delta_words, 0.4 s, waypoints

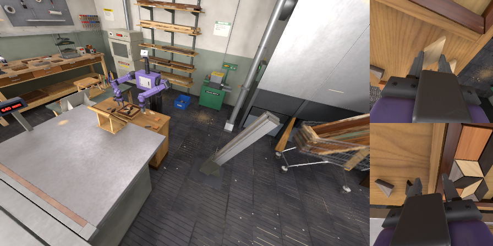R -773 1050 1539, 0 100 1, 99 0 -12, 50. L -447 1041 1439, 1 100 0, 22 0 97, 37. Base. Camera 1115, 6 64 77, 100 -10 0

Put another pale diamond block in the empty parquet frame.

R left 81 down 4 near 37 ccw 14 L left 111 up 3 away 14 cw 7 tipleft 1 close 9 B500500500
